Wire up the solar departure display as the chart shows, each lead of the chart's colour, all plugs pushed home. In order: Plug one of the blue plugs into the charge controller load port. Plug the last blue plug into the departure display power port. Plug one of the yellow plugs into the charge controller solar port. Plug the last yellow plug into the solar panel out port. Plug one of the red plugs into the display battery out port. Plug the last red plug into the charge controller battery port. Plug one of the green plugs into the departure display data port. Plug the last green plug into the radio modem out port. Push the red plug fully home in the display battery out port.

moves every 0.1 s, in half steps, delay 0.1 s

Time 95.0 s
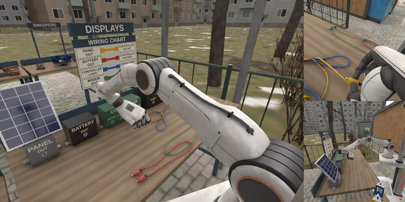C526 R483635450516590540586506450000t525551654i526581656m509564589r486560580l469559572e503537365

hold
hold
hold
hold
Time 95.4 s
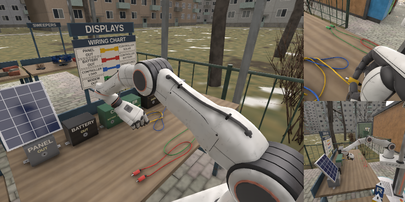C526 R482635449516590539586506450000t525551655i526581656m509564589r486560580l469559572e502537364

R490492486500494502500
R477486472500486502500
R455476453500474502500
R439470437500466504500i500496498
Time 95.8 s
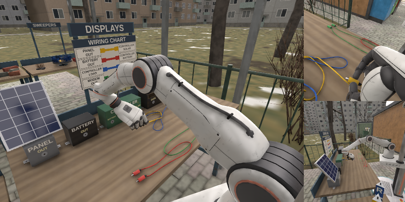C526 R479634446514591540589507454000t525551655i526581656m509564589r486560580l469559572e501534361

R429462425498460506500t501505498i500495497
R423462421498456506500t501506498i501494497
R421466421498456506500t501507498i501493497
R423472421498456506500t501508497
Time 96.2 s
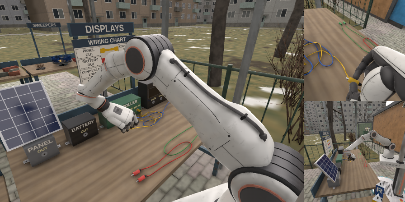C526 R465628433500591542597510478000t525551655i526581656m509564589r486560580l469559572e499518347

R421480421498456506500t501509496i501492496
R421488421498456506500i502491495r499501499
R423496425498456506500
R425502427498458506500
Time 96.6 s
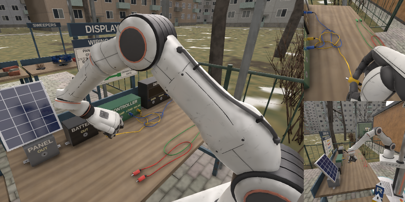C526 R443623414482591538598514515000t525552654i526581656m509564589r486561579l469559572e499509334

R425510427498458506500
R429516431498458506500
R429520433498460506500
R429522431498460506500
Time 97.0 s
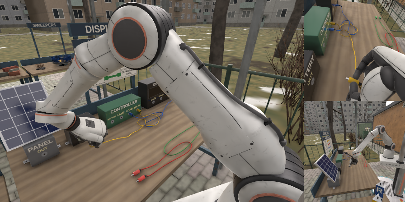C526 R428625400469590530589516542000t525552654i526581656m509564589r485561579l469559572e497506326

R431522435498462506500
R431520437498466506500
R433516443498476504500
R435512447498484504500
